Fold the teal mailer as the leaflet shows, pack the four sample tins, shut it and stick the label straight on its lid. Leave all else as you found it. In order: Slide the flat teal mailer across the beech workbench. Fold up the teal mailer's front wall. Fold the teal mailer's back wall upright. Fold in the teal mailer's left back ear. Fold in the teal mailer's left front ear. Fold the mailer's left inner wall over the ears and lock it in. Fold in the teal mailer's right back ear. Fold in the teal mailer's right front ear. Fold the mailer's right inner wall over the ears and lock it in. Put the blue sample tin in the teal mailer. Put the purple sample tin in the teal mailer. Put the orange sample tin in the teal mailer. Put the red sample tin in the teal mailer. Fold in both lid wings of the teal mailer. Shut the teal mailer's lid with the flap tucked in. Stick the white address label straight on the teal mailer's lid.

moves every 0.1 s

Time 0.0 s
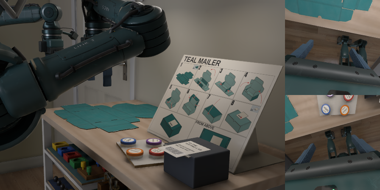C510 R470534492500600500547500412110e501497426 L422538560501600499548499412110e347493559

hold
R500498500 L500498500
R500493500e500493500 L500493500e500493500
R500486500e500485500 L500486500e500485500
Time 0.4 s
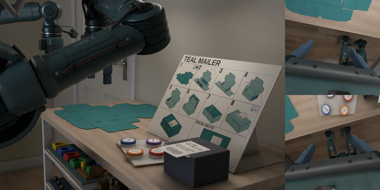C510 R470531492500600500547500412110e501496426 L422536560501600499548499412110e347492559

R500479500e500480500 L500479500e500480500
R500475500e499478500 L500475500e500477499
R500475500e499477500 L500475500e500477499
R500479500e500479500 L500479500e500479500
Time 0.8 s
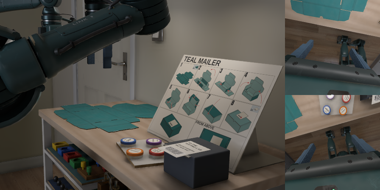C510 R470521492500600500547500412110e501486426 L422525560501600499548499412110e347482558

R500479500e500479500 L500479500e500479500
R500480500e500479500 L500480500e500479500
R500479500e500479500 L500479500e500479500
R500479500e500479500 L500479500e500479500
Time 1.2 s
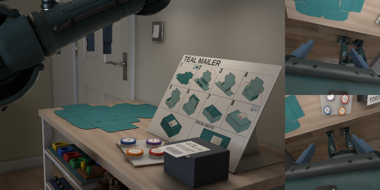C510 R470512492500600500547500412110e501477426 L422516560501600499548499412110e347473558

R500480500e500480500 L500480500e500480500
R500481500e500481500 L500481500e500481500
R500482500e500482500 L500482500e500482501
R500485500e501483500 L500485500e500483502
